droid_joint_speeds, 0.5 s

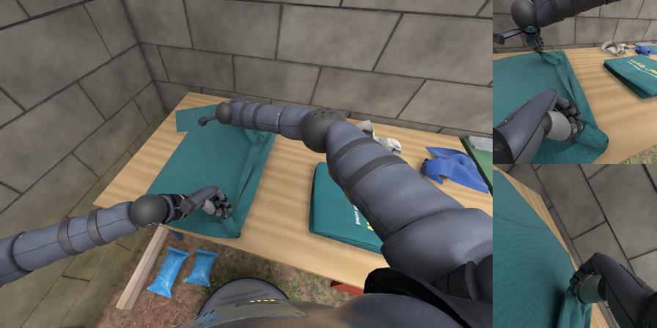R joints 79 4 -104 47 -150 60 -110, 772 -97 870, 26 -37 -89, 96 -3 29, 0, tips 15 49 120, 17 56 125, 4 53 125, -12 49 122, -28 51 110. L joints 47 49 -81 126 40 -36 69, 369 5 850, -27 -55 -79, -90 44 0, 1, tips 15 -37 125, 22 -52 126, 4 -53 126, -12 -47 122, -28 -49 109. Torso joints 683. Base. Head -10 52. Camera 124 -13 1388, 61 -11 -79, -17 -99 0

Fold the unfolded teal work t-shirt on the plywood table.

[-0.14, -0.30, -0.04, -0.55, 0.00, -0.21, -0.14, 1.00, 0.000, 0.000, 0.000, 0.000, 0.000, 0.000, 0.000, 0.000, 0.000, 0.000, 0.000, 0.000, 0.000, 0.000, 0.000, 0.11, 0.17, -0.28, -0.17, 0.52, 0.68, -0.30, 1.00, 0.000, 0.000, 0.000, 0.000, 0.000, 0.000, 0.000, 0.000, 0.000, 0.000, 0.000, 0.000, 0.000, 0.000, 0.000, 0.002, 0.000, 0.000, 0.000, 0.00, 0.00]
